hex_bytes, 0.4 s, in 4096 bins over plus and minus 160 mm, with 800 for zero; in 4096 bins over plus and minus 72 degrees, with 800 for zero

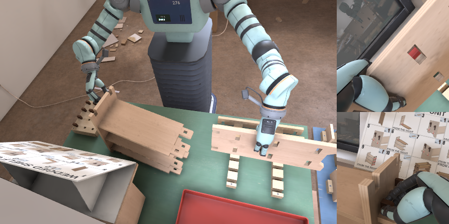R -332 618 527, 48 82 -30, -43 -8 -90, 4, tips 14 32 104, 18 48 104, 4 48 104. L 177 646 303, 0 100 0, 27 0 96, 7, tips 13 -28 104, 19 -47 105, 4 -47 105. Base. Camera 1692, -12 81 58, 99 15 0

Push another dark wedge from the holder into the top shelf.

81C8137DD804803801E2F7F773A84481687D8217FA86782A7FF7FC804800800800FFF800800800800800800800800800800800800
